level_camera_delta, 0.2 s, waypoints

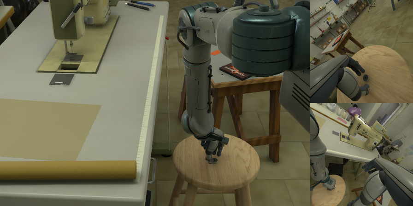R 264 375 1124, 0 100 0, -75 0 66, 93, tips 15 -10 122, 21 103 119, 4 105 123, -13 105 119, -28 101 98. L 186 871 1125, 0 100 1, -52 1 -86, 34, tips 15 -23 122, 24 -72 123, 6 -72 123, -8 -31 78, -19 -32 71. Camera 1351, 0 51 86, 100 1 0

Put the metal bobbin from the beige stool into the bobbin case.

R499500500 L501503502500500500499t500500500i500500500m500500500r500501499l501500499
